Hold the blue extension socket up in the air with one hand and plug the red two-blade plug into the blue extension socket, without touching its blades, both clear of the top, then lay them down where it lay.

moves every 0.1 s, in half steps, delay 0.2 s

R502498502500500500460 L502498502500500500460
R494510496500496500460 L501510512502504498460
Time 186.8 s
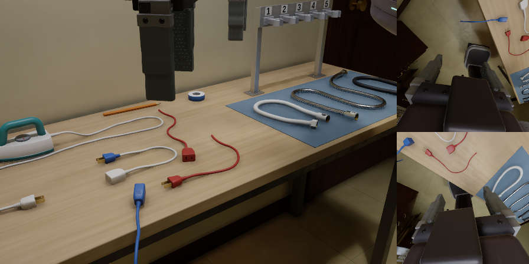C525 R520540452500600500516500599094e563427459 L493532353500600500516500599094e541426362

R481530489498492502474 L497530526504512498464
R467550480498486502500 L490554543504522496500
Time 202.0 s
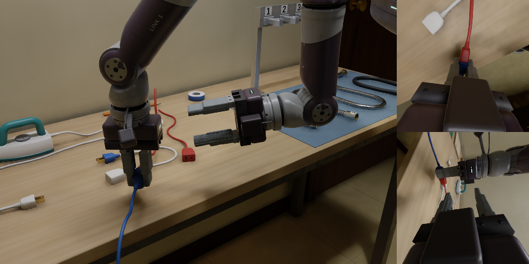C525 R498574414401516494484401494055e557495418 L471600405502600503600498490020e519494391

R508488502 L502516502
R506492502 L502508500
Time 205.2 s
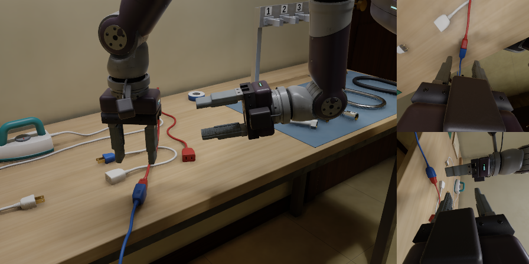C525 R501571414401516495485401494055e558493417 L471586405500600503600500491050e519480391

hold
hold
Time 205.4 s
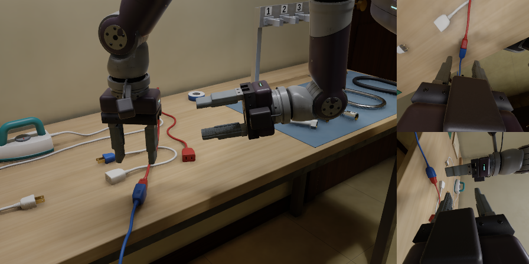C525 R501571414401516495485401494055e558493417 L471586405500600503600500491050e519480391

hold
hold
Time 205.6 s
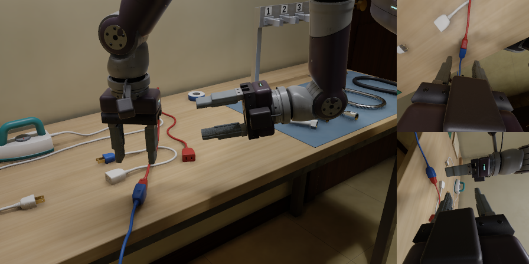C525 R501571414401516495485401494055e558493417 L471586405500600503600500491050e519480391

done
